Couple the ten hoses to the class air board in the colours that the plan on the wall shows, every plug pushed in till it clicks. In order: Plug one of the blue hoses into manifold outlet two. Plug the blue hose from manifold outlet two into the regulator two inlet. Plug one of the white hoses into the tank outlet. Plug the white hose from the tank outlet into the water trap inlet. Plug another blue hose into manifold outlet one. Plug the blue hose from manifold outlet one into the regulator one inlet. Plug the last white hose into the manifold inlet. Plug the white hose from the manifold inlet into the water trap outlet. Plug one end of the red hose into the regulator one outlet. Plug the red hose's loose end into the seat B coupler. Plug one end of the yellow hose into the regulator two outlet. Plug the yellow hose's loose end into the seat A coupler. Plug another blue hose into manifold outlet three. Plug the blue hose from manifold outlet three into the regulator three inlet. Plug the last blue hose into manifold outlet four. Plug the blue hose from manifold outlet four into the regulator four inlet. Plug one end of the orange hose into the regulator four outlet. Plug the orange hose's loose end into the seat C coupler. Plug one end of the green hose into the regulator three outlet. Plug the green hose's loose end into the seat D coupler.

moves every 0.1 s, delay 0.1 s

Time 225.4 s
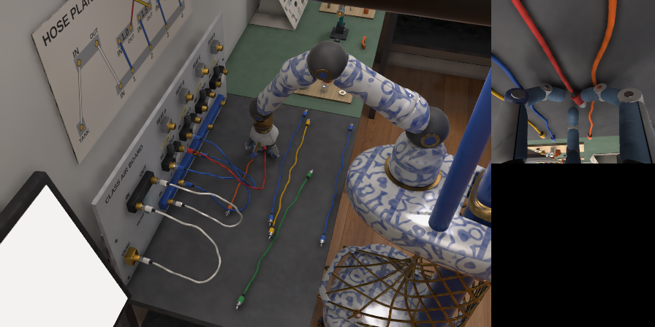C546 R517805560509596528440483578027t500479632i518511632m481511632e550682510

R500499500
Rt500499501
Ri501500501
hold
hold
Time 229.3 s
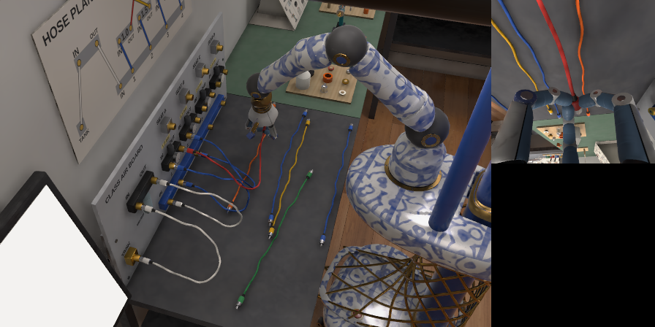C546 R514779558507596527439483577007t500490630i508512631m490497629e563667507

R486445483498471501500t500512491i483482482m518498487
R484445480497470500500t500513491i482482482m519498486
R484445478497470500500
R485445477497470500500
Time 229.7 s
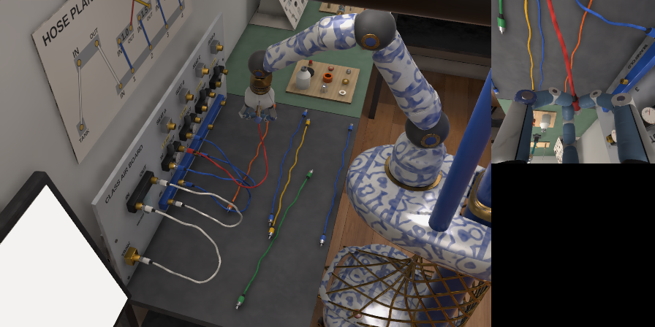C546 R509758551496597525415484550007t500491630i507513631m490497629e574658507

R486445475497469500500
R488446473498469499500
R491447471498469499500i484480481
R490451470497470498500
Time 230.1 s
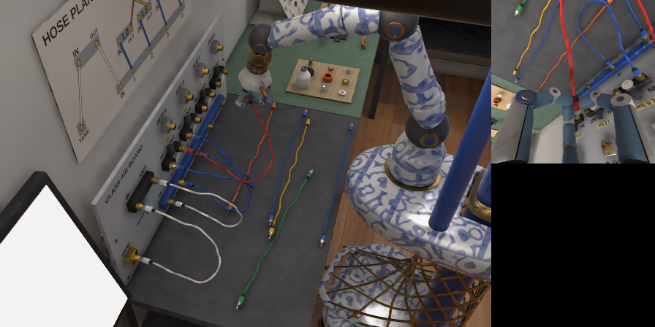C546 R503735540487597518401485508007t500491630i506513632m490497629e585652507

R478465476497470498500
R463483484497470498500
R456505497498476498500
R457520507499484499500
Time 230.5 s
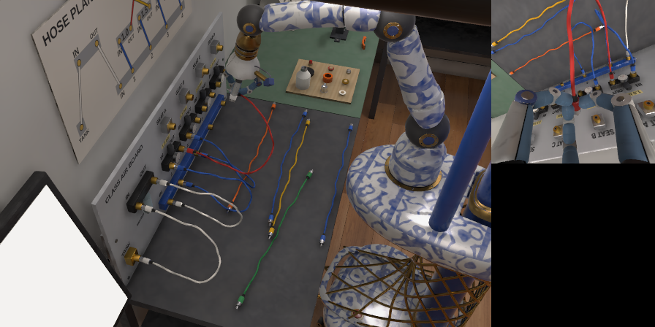C546 R490724531484598508408488463007t500491630i506513632m490497629e579655509

R462524511499492500500
R466521510499497501500
R472514509
R478509507
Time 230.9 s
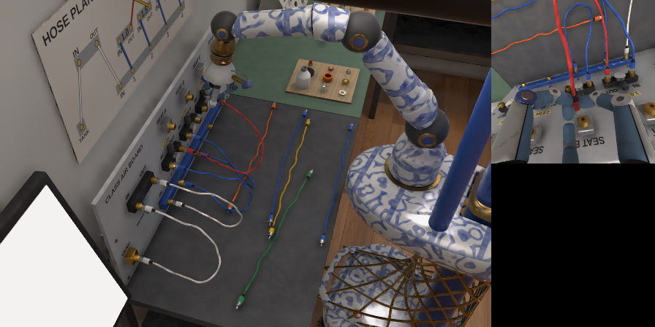C546 R477731535484599506411488456007t500491630i506513632m490497629e568663513

R488505505t500511492i486480483m517499488
R496502502t500509493i487481485m515500490
Rt500508495i489482487m514501492
R500500500
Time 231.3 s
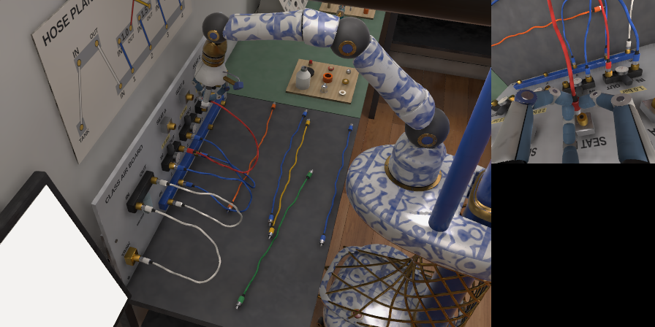C546 R473732536483598506411487456007t500491630i507513632m490497629e562668514

hold
hold
R498500500500498499500
R494500500499496498500
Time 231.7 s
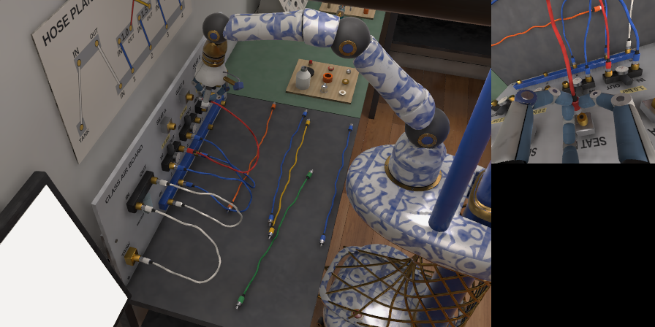C546 R472732536483598506411488456007t500490631i507513632m490497629e562669514

R493501500499497497500
R495500501
R496500501
R495499502
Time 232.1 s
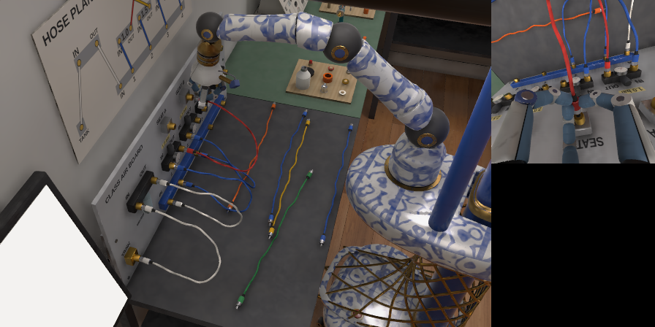C546 R470733537486599504412490453007t500490631i507513632m490497629e558673516

R493500502
R492500502t500509493i487482485m515501490
R491501503t500512491i485482483m517500488
R490501503t500514490i483481480m518500486
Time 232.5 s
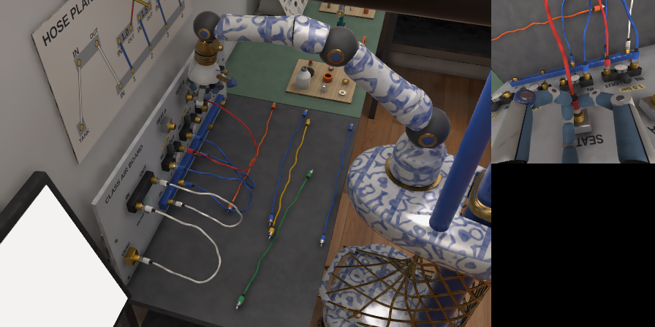C546 R468733537486599504412490453007t500489631i508511632m491496629e556675516

R489500503m518499485
R489501503i482483481
R491501502
hold
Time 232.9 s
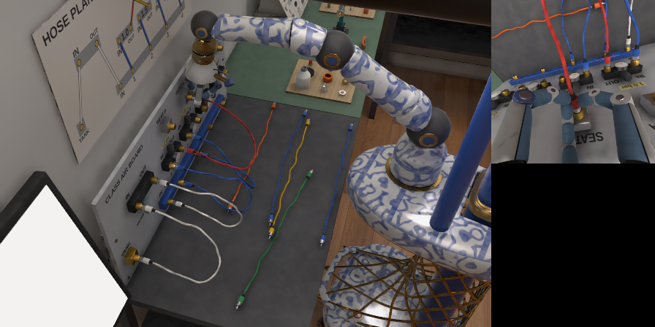C546 R467732538486599504412490453008t500488631i508510632m491495629e553679517

R494501501
R498501500
R501501499
R502501499
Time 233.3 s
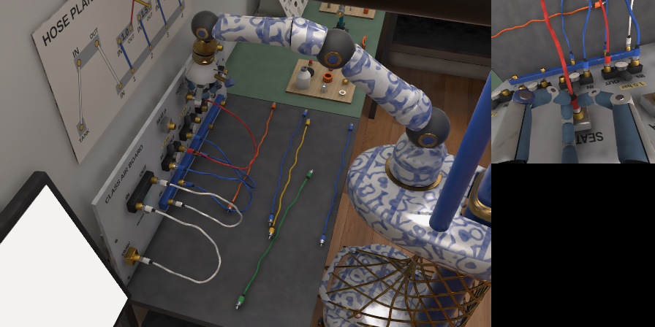C546 R467732538485599505412489453007t500488631i508511632m491495629e555677516

hold
hold
R500500499t500512491i483486483m516496486
Rt500506496i492492493m508499494
Rt500499500i500499500m501500500
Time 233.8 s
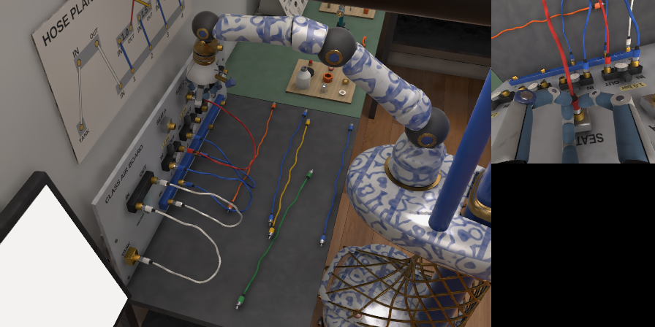C546 R468733537486599504412489453007t500489631i507512632m490496629e555676516

R499500500i501500500m499501500
Rt500498500i502500500m499501500
Rt500498500i502501500m498502500
Rt500497500i503502500m497503500
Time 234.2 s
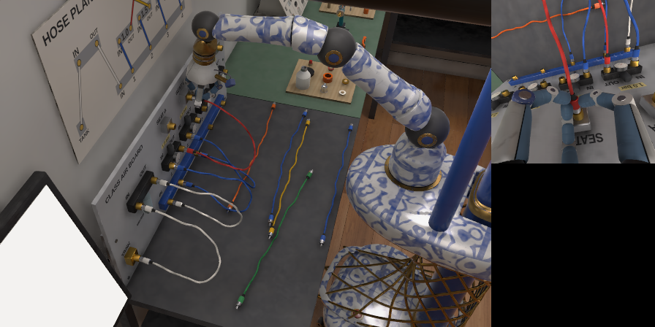C546 R467733537486599504412489453011t500487631i509513632m489496629e555676516

R500500500t500492500i509502500m489510502
Rt500493501i509499500m487512503
Ri507498500m488518504
Ri503497500m489518505
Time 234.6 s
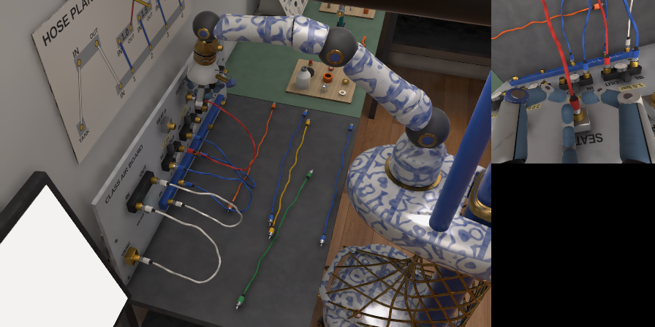C546 R468732537485599505412489454023t500479632i517513632m484501628e556676516

Rm489518506
Rm489518507
Rm488518507
R497503500m488519508
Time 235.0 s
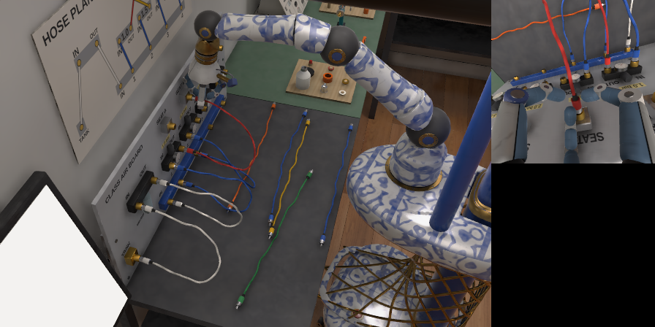C546 R469732537485599505412489454024t500479632i518511632m484505628e556675516

R499503499m487520508
R501502498m487520508
R504497496m488520508
R506492496m489519508
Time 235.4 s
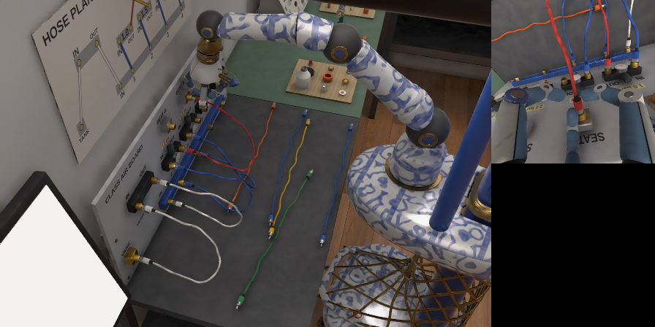C546 R470731537485599505412489454028t500479632i518511632m480511631e558673516

R512491494m493514506
R520490494m499507502
R532489494500501500500m506491498
R541491495500504500500m510486495
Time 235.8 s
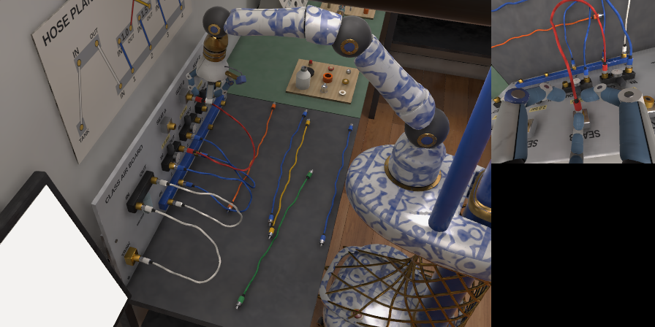C546 R476728535485599505412489453039t500479632i518511632m472528638e563667514

R549499502500513500500m509485495
R554509513501523500500m505490496
R553521524502530501500
R548529531502533501500
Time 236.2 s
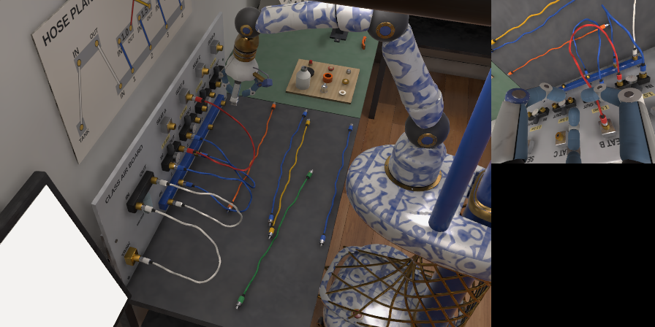C546 R500731539485598510403487481027t500479632i518511632m481511632e585652510

R542534535502533500500m501499500
R540536537502533500500
R540537537503533500500
R540536537503533500500
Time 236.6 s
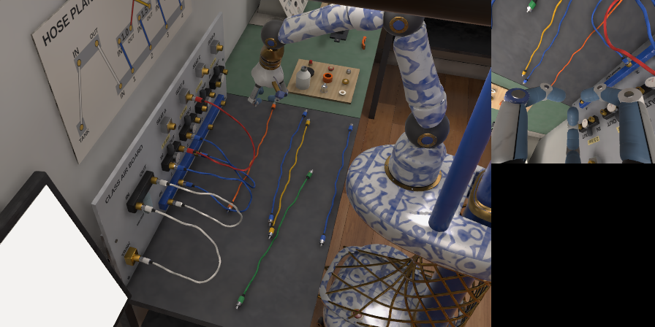C546 R515744552490598518404486523026t500479632i518511632m482510632e589651510

R539536536503533499500
R539537537503533499500e485507504
R539537537503533499500
R539536537503533499500
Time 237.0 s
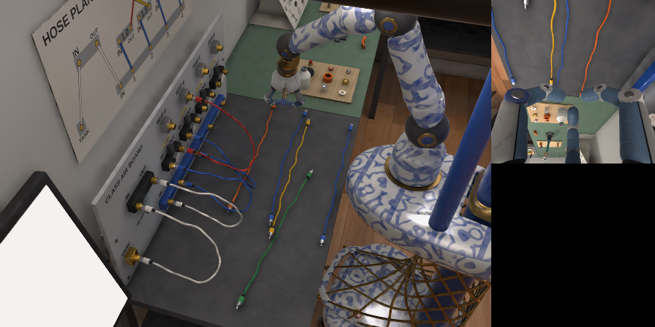C546 R534762569502597524429485569026t500479632i518511632m482510632e584653513

R539537537503533498500
R537538536503532498500
R533541533503526498500
R528543527502518499500
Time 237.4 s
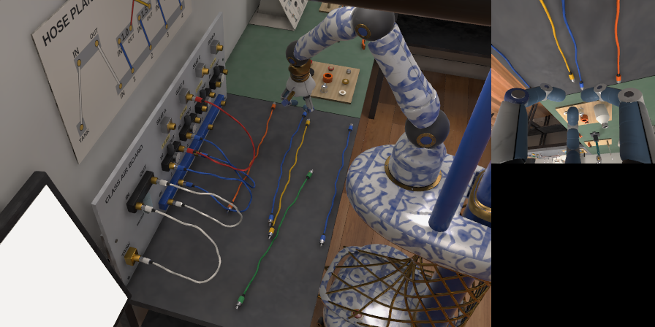C546 R550778584516596523465484592026t500479632i518511632m482510632e573662521

R520543518501509500500
R512540510501503500500
R505535505
R501528501
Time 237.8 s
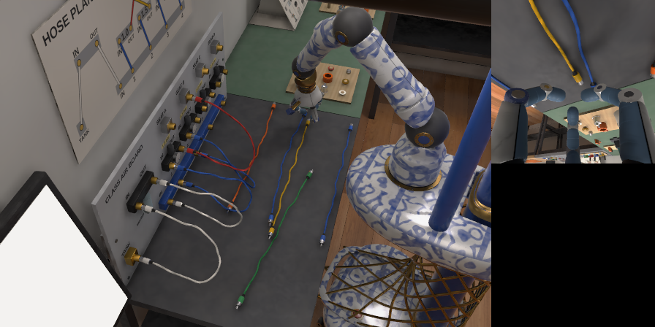C546 R556795590519596523474483595026t500479632i518511632m482510632e565671529

R500517500
hold
R500501500
hold
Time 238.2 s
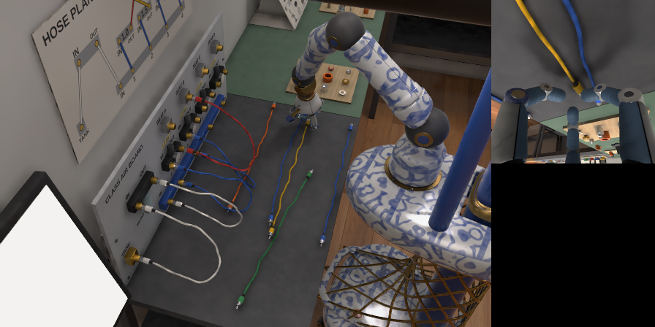C546 R556800590518596523473482595026t500479632i518511632m482510632e563674531

hold
R500501500500501500500
R500503501500503500500
R499505502500505500500
R498506502500505500500
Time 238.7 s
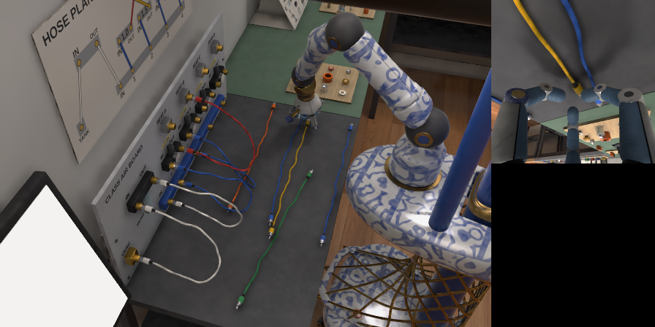C546 R556801590519596522476483595026t500479632i518511632m482510632e562676531

R498505502500505500500
R500505501
R501505501
R501504500
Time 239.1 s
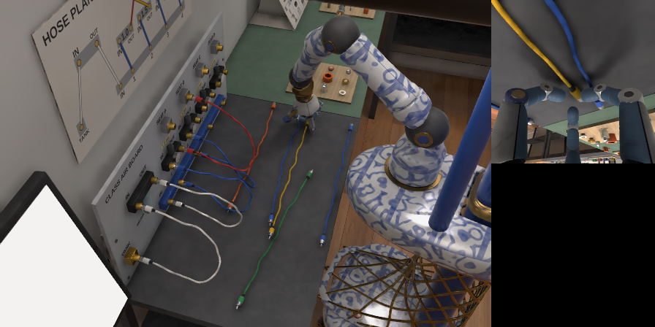C546 R556803591520596521481483597026t500479632i518511632m482510632e560678532

R502502499
hold
R503500499500501500500
R503501499
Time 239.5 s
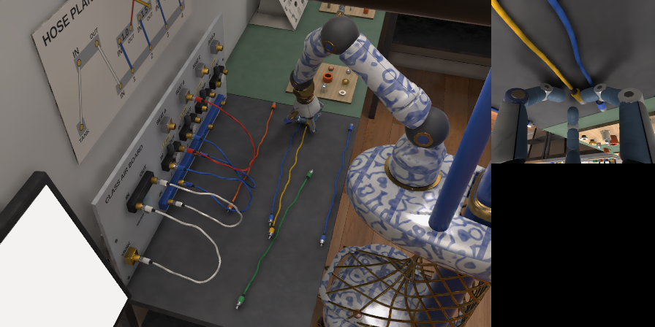C546 R557804590520596521481482597026t500479632i518511632m482510632e560678532

R501503499
R500504500
R500504500
R500505500
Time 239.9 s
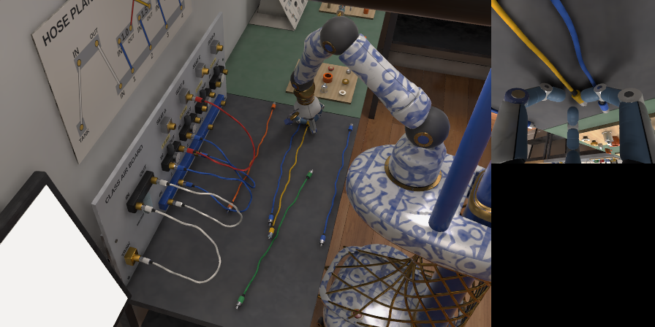C546 R557805590520596521482483597026t500479632i518511632m482510632e560679533

R500505500
R500499500t500499501i501500501
Ri501499501
hold
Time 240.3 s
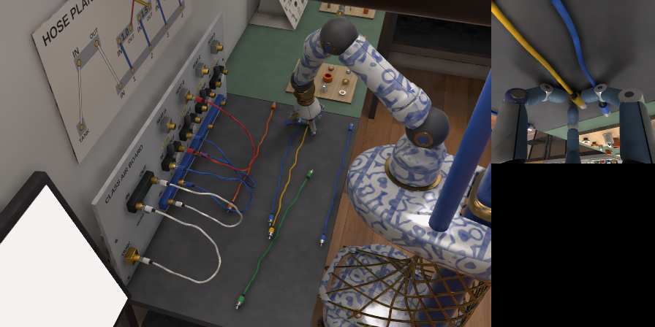C546 R557806590520596521482483597026t500479632i518511632m482510632e560679533

hold
hold
hold
R500501501500501500500t500504500i496497500m504498500
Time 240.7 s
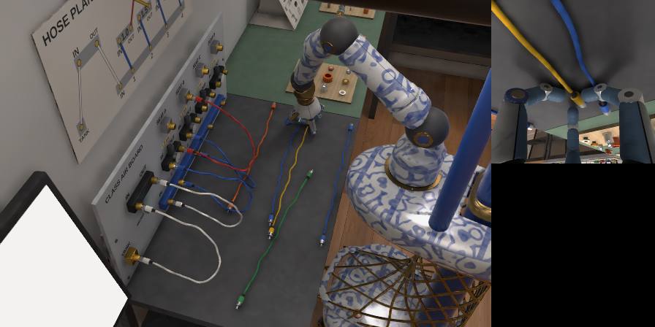C546 R557805590520596521482483597027t500479632i519511633m482510632e560679533

R500502501499503500500t500505500
Ri496497500m504498500
R501502500t500503501i495497500m504498500
R501502500t500503501m504498500
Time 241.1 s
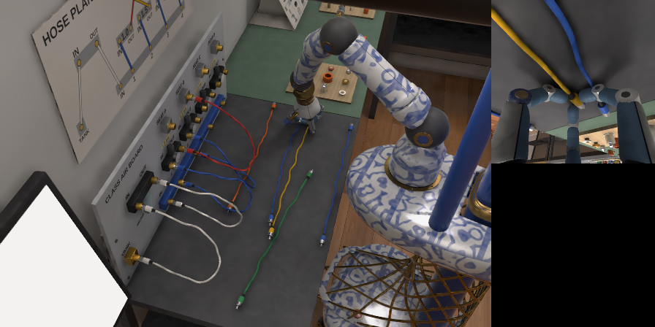C546 R557806590520596520485483597018t500483632i516509633m485508633e560679534

Rt500503501i500500499m500501500
R501502500500500499500t500502499i495497497m505498497
Rt500508494i486492490m514493490
Rt500513490i479487483m521488483
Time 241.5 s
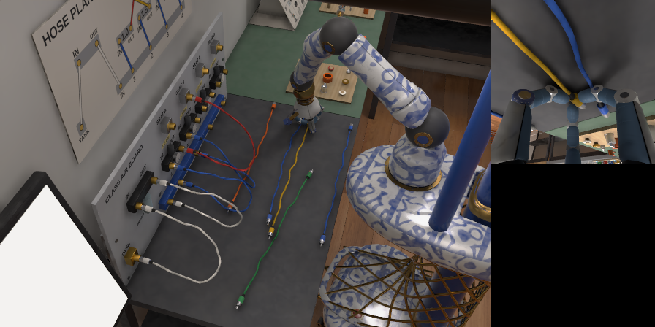C546 R557806590520596520485483597015t500486632i515509633m486508633e560679533

Rt500514489i478486481m522489481
R501498501t500513491i478486482m520494484
R501493501
R500488500t500509495i485486488m515500491
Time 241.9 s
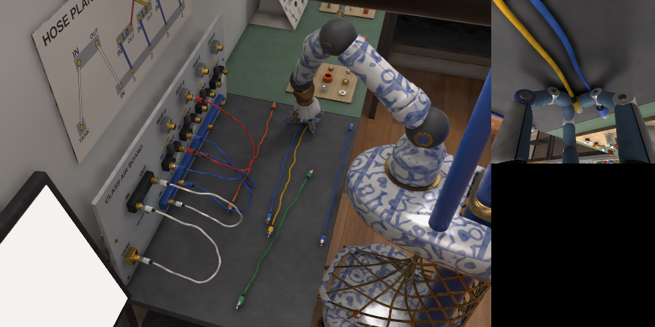C546 R557806590521596520484483597007t500490629i509511630m491497628e559679533

R500484500i487486490m514500493
R500482500t500508495m514500492
R500482500i487486489
R500488500
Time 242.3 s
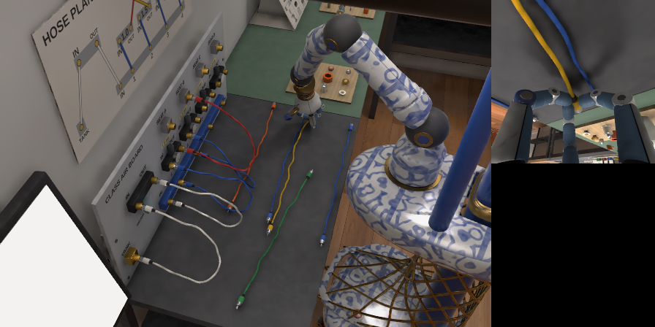C546 R557799590521596520484483597007t500490630i509512632m491497629e563674531

hold
hold
hold
R499490500
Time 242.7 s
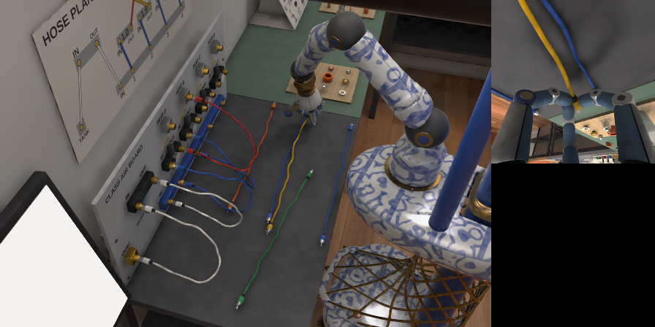C546 R557797590521596520484483597007t500490630i509512632m491497629e563673530

R497479499
R489472497501498501500
R477471493501493502500
R463477489501483504500
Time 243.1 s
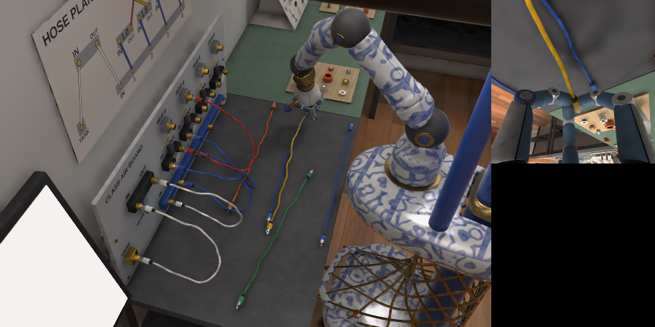C546 R554788589519596521482482597007t500490630i508512632m491497629e567668525

R453483486502473506500
R449487482503468507500t500509494i486485487m515500490
R449487478502466509500t500511493i484484485m517499488
R455481473500465510500t500512491i483483482m518498486
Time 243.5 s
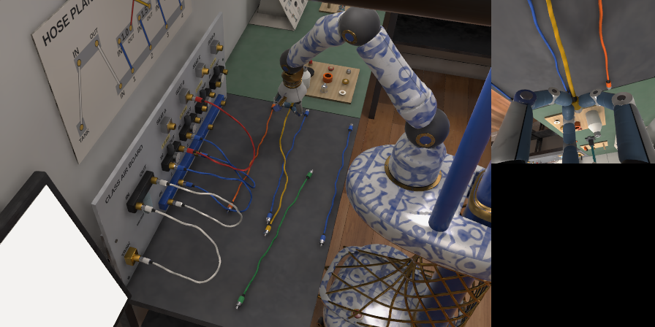C546 R534781583502596528449476583007t500490630i508512632m491497629e571663521

R463472469499465510500t500513491i482482482m519497485
R475464465498465509500
R483459463497465509500
R488457463495465509500
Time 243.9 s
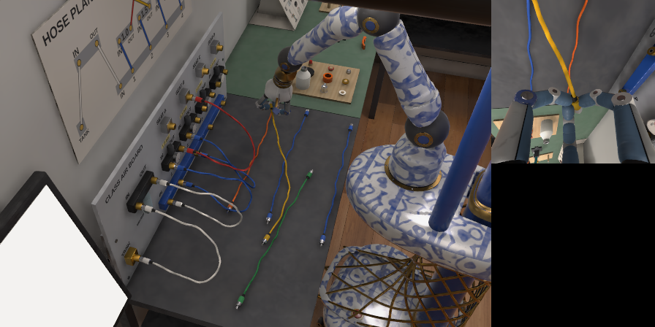C546 R519768570476595522418468548007t500490630i508512631m491497629e586654521

R487459463494465508500
R478466463493465507500
R468477463492465506500
R457495470491465505500
